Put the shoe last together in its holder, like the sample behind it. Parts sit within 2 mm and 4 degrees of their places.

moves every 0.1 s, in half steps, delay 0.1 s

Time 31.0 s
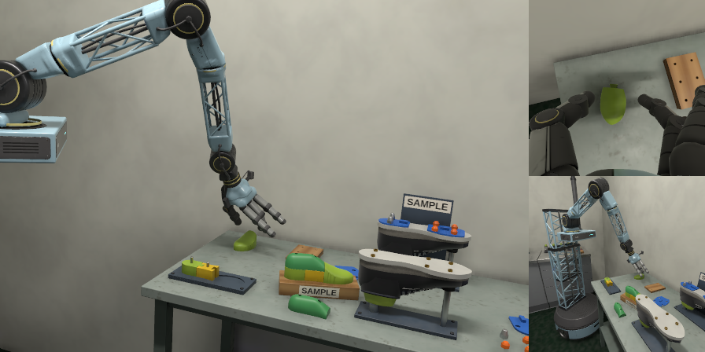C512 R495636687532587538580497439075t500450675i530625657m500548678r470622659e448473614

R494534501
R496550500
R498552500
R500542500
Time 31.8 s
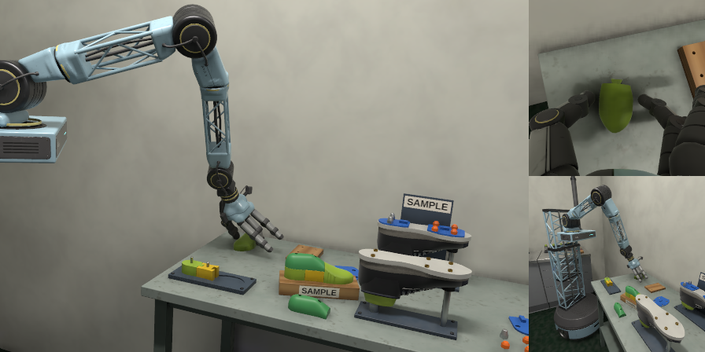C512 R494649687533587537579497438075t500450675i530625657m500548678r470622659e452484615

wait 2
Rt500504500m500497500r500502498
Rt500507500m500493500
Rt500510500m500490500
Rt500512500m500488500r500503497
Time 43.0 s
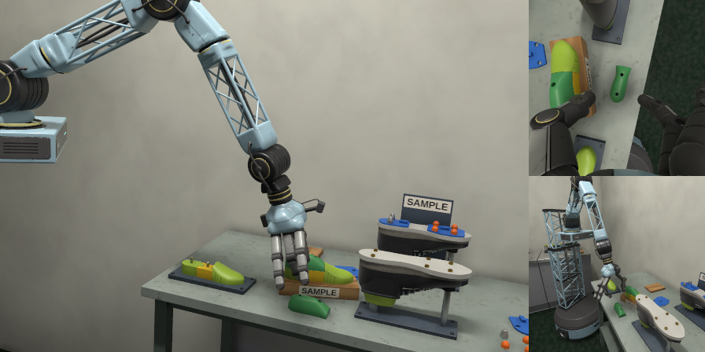C512 R533627573536593500476510403073t500451675i530624657m500547678r470625657e443468586

R508536495498512500500
R502528498500506500500
R502516502
hold
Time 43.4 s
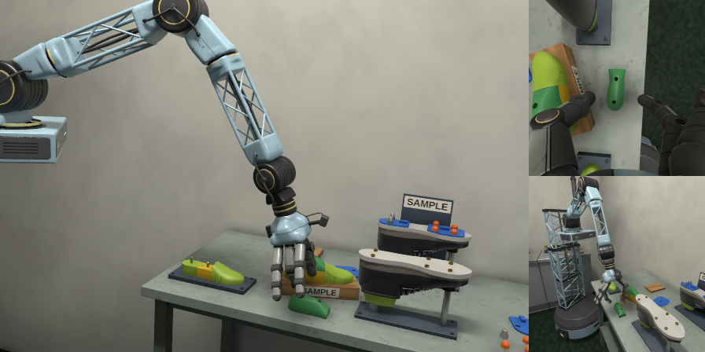C512 R536635571535594496464509407073t500451675i530624657m500547678r470625657e448475592

R498502500
hold
hold
hold
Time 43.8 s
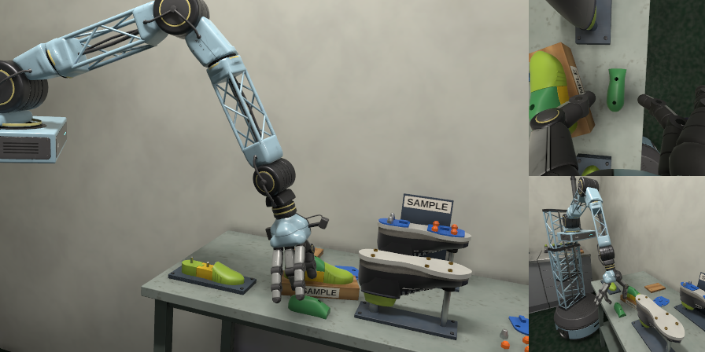C512 R536636571535594496464509407073t500451675i530624657m500547678r470625657e448476592

R500510498
R502522496
R502542498
R502554500
R498554500
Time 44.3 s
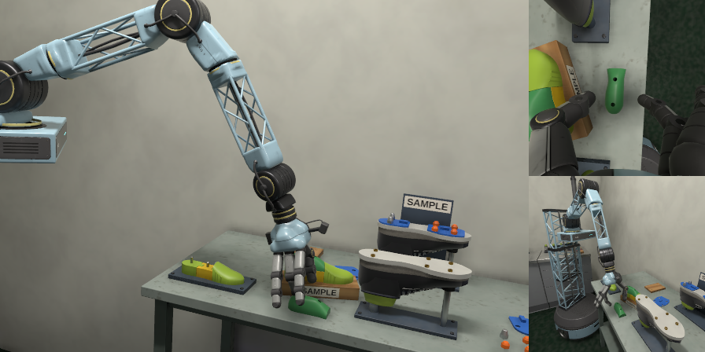C512 R536640571535594496464509407073t500451675i530624657m500547678r470625657e449479591

R500542498
R498530500
R500520502
hold
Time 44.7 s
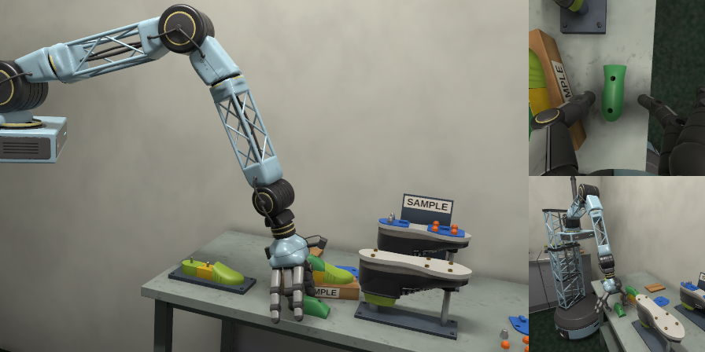C512 R536649571535594496464509407073t500451675i530624657m500547678r470625657e452486589

R500504498
hold
R500500500
hold
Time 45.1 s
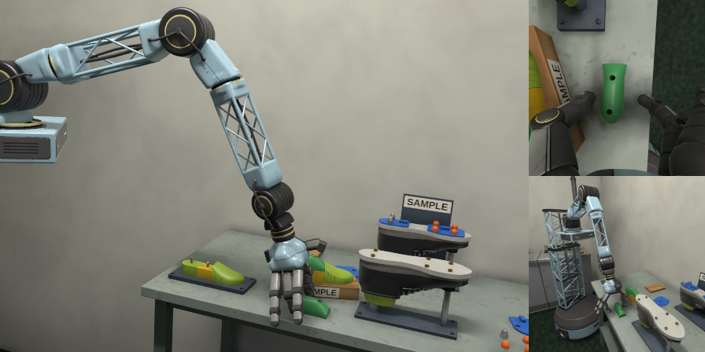C512 R536651571535594496464509407073t500451675i530624657m500547678r470625657e452488589

hold
Rt500502500m500498500
Rt500505500m500495500
Rt500509500m500491500
Rt500511500m500489500
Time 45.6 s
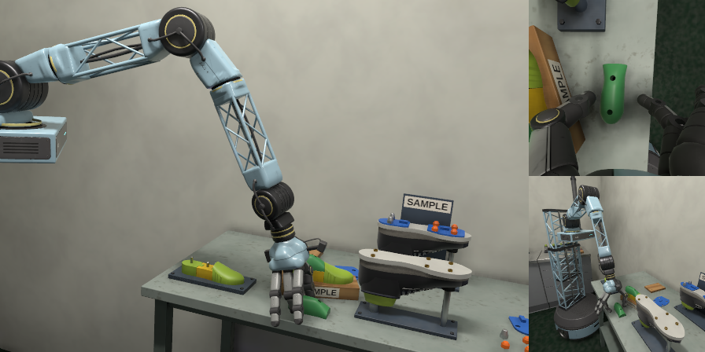C512 R536651571535594496464509407070t500452675i530624657m500546678r470625657e452487589

Rt500512500m500488500
Rt500512500m500489500
Rt500503500m500489500
Rm500500501
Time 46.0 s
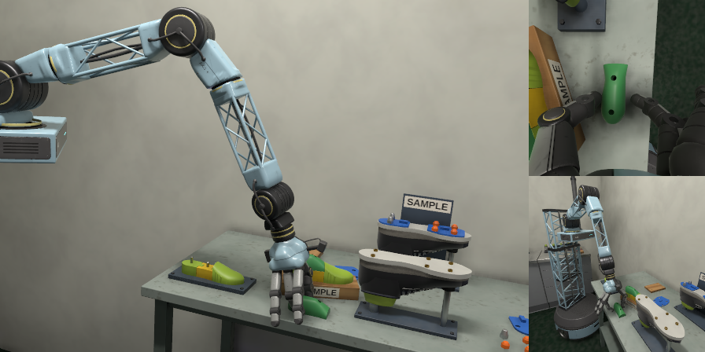C512 R536651571535594496464509407046t500464676i530624657m500533678r470625657e452487589

Rt500504499i500498502m500495499r500498502
Rt500511498i500496504m500488496r500495505
Rt500516496i500493506m500479493r500493506
Ri500492506m500482494r500492506
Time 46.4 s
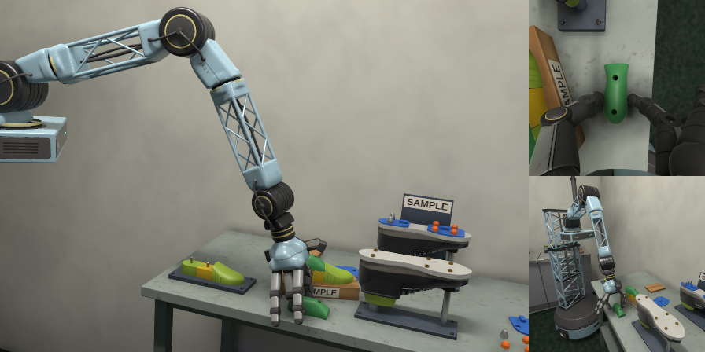C512 R536651571535594496464509407037t500467675i530623658m500527677r470623658e452487589

Rt500513497i500492506m500481494r500492506
Ri500492506r500492506
R500498500i500492505r500492505
R500490500i500492505r500492505
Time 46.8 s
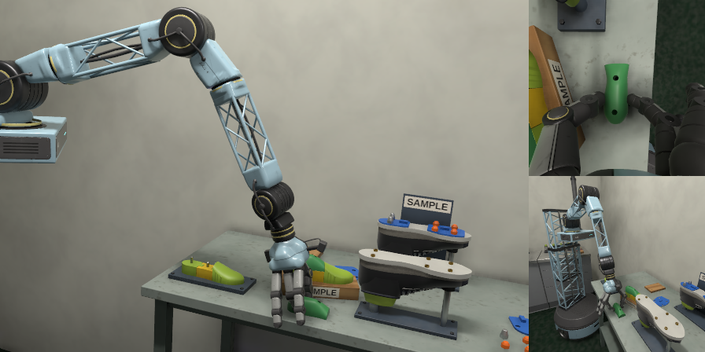C512 R536651571535594496464509407034t500469675i530614665m500527677r470614665e452487589

R500478500i500492505r500492505
R496456502i500492505r500492505
R490438505i500492505r500492505
R475420514500502500500i500491504r500493504
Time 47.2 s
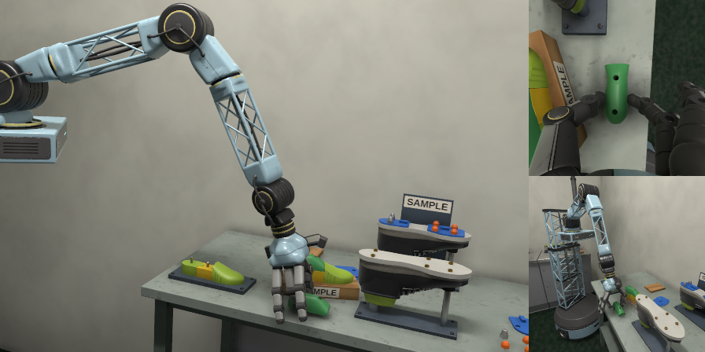C512 R536646571535594496464509407034t500469675i530604671m500527677r470604672e451484589

R456412526
R429418542
R410432552
R395454562
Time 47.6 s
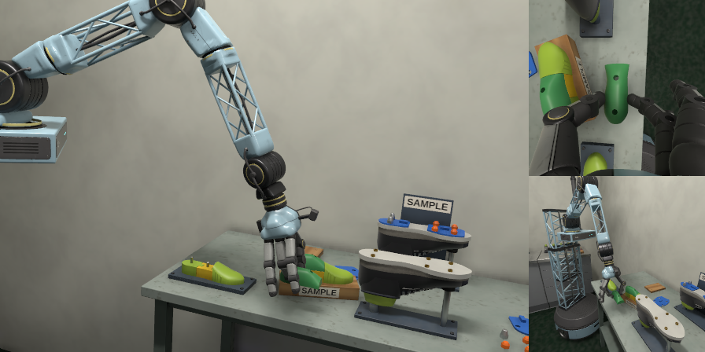C512 R527630576536593495463509407034t500469675i530595675m500527677r470598675e444467593

R389468566
R386484568
R386490568e468456519
R384498569e474464520
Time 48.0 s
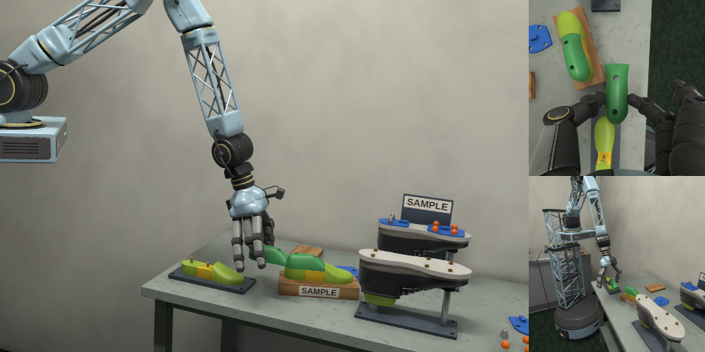C512 R506622589536593495463509407034t500469675i530595675m500527677r470598676e434452596

R386500570e478470520
R384502571e482478518
R388504568
R391514564
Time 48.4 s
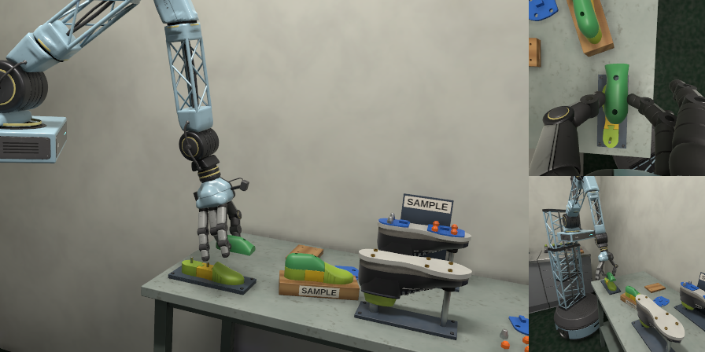C512 R482622603536593495463509407034t500469675i530595675m500527677r470598676e429445600

R403524557
R429536542
R456542526
R479538512
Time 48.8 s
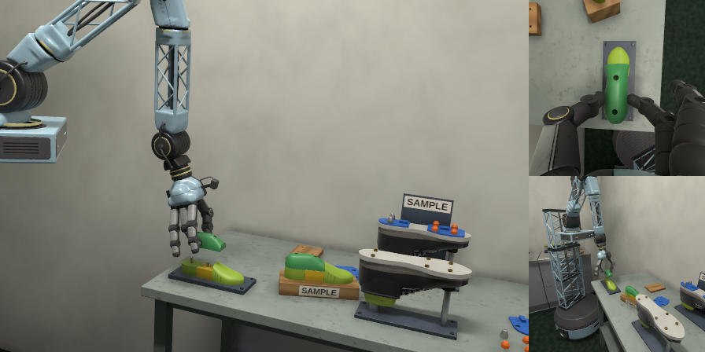C512 R462626614535593495463509407034t500469675i530595675m500527677r470598676e431447602

R492528505
R498516502
hold
R500502500
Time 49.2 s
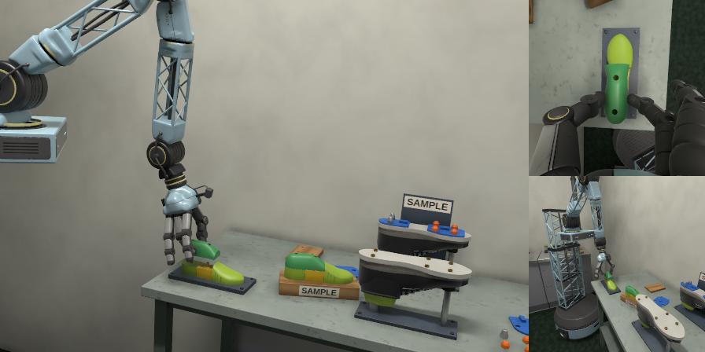C512 R460633616535594495463509407034t500469675i530595675m500527677r470598676e436454602

hold
hold
hold
R500498498500504498500
R498500496498508496500
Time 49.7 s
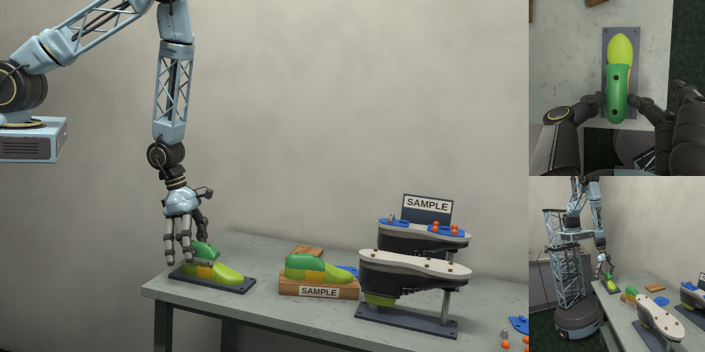C512 R460633616535594495463509407034t500469675i530595675m500527677r470598676e436454602

R498502496498508496500
R498506498498506496500
R500508498
R500510498500502500500
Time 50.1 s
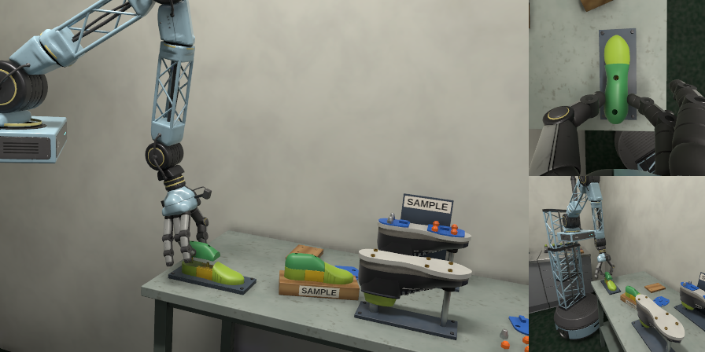C512 R460634616537593492459509409034t500469675i530595675m500527677r470598676e437455603

R500508500
R500510500
R500510500
R500512500
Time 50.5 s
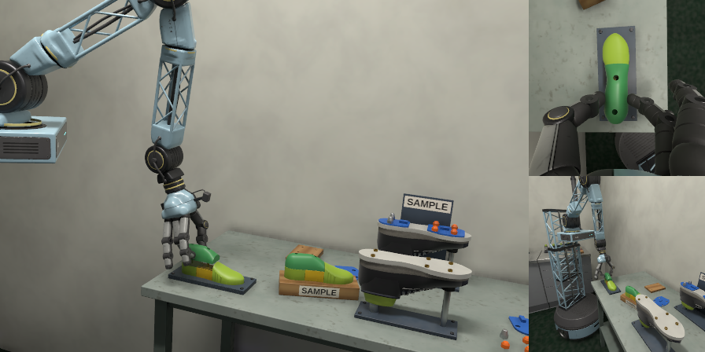C512 R460636615537593492458509410034t500469675i530595675m500527677r470598676e439457603

R500512500
R500512500
R500510500
R500510500
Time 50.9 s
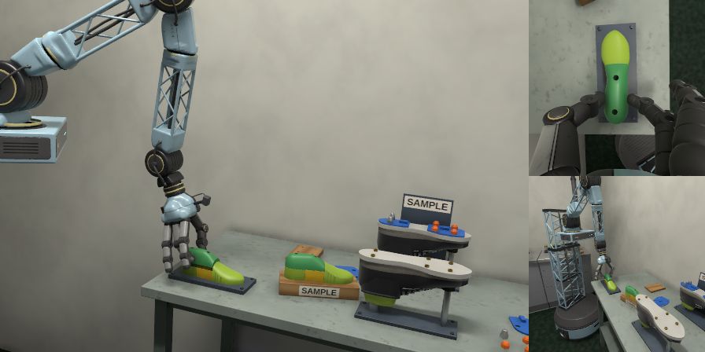C512 R460638615537593492458509410034t500469675i530595675m500527677r470598676e440460602

R500510500
R500512500
R500508500
R500500500
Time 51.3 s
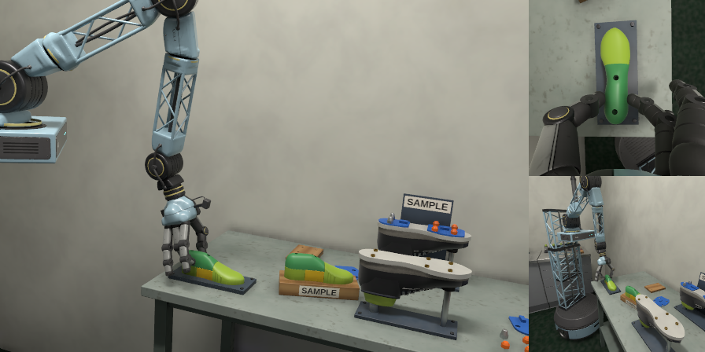C512 R460641615537593492458509410034t500469675i530595675m500527677r470598676e442463602

R500500500
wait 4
Ri500499501m500482495r500499500
Rt500506499m500491498
R500498500t500499500i500500499m500499500r500501500
Ri500500499m500501500r500501500
Rt500499500
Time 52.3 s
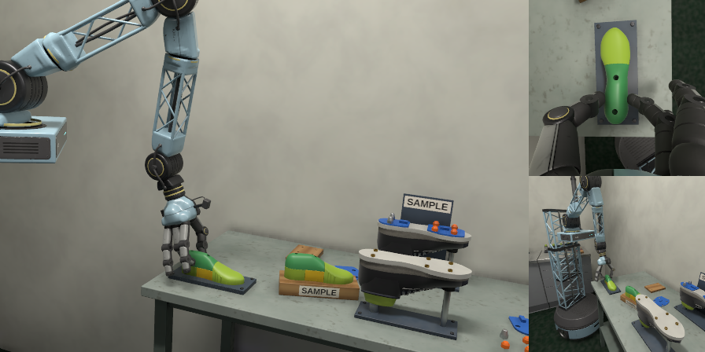C512 R460640615537593492458509410035t500468676i530594676m500527678r470597676e442462602

Ri500501500m500501500
Rt500499500i500503499m500502500r500501499
R500498500t500494500i500506498m500506500r500505497
R500496500t500489500i500516491m500510500r500515491
R500492500t500488500i500519489m500512500r500519488
R500488500t500488500i500516490m500512500r500516489
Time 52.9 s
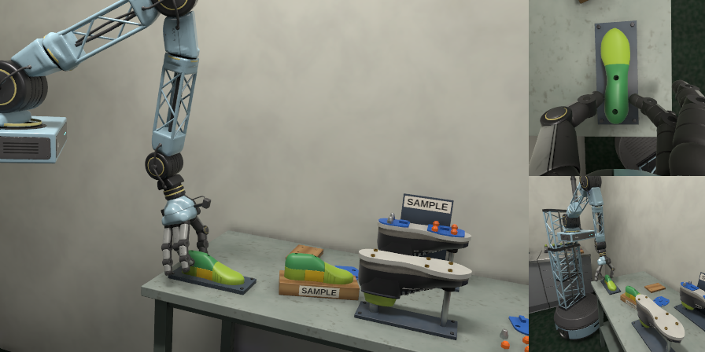C512 R460640615537593492458509410047t500463676i530601673m500534678r470603673e442462602

R500474500i500511492m500509500r500513490
R498456500i500509493r500509493
R490436499i500507494r500506495
R480426498i500505496
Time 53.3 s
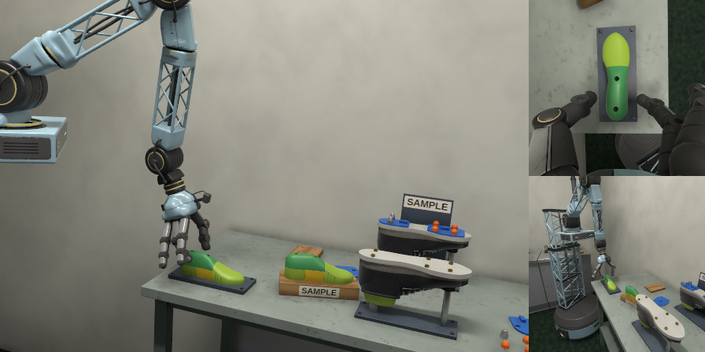C512 R460635615537593492458509410070t500452676i530619661m500545678r470621660e438457602

R466426497i500503498r500501499
R453432496i500502499r500501499
R455446496
R466458497
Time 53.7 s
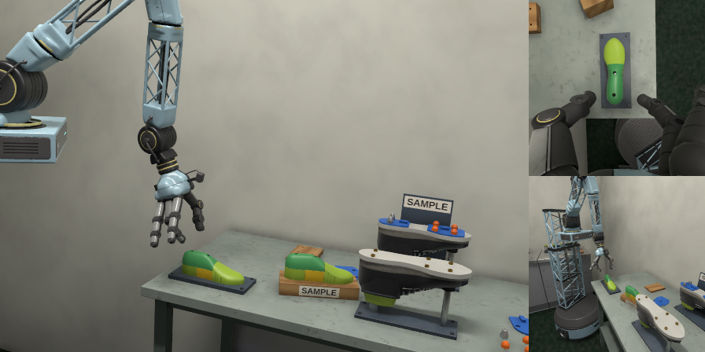C512 R453620615537593492458509410071t500452676i530625657m500546678r470624658e426442603

R478474498
R486484499
R492492499
R496496500
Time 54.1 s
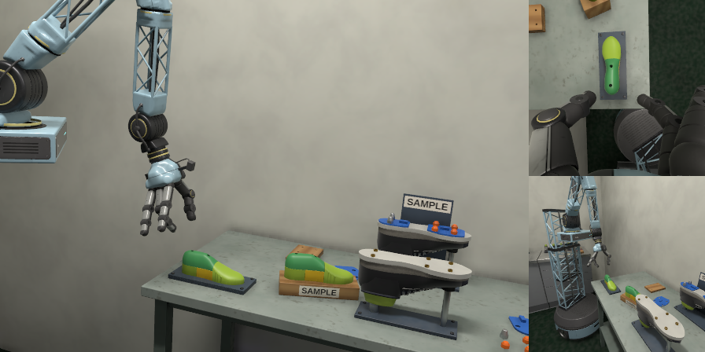C512 R448614614537593492458509410071t500452676i530625657m500546678r470624657e419435603

R498498500
hold
hold
hold
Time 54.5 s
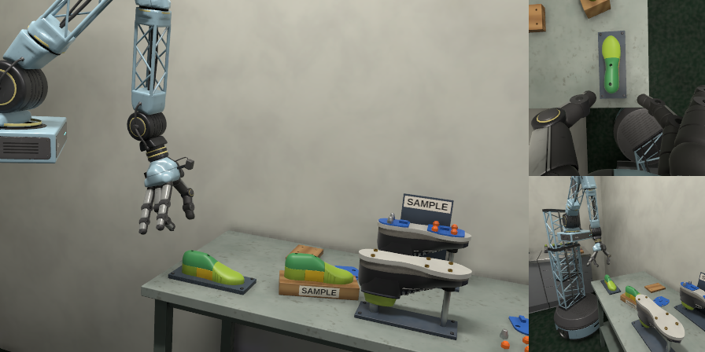C512 R447613614537593492458509410071t500452676i530625657m500546678r470624657e419434604

hold
hold
hold
hold
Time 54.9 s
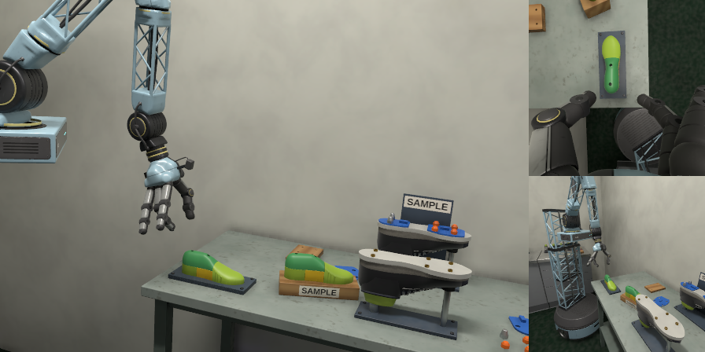C512 R447613614537593492458509410071t500452676i530625657m500546678r470624657e419435604

hold
hold
hold
hold
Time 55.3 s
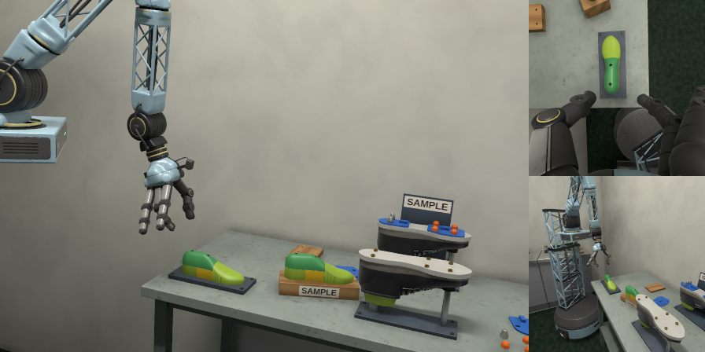C512 R447613614537593492458509410071t500452676i530625657m500546678r470624657e419435604

done
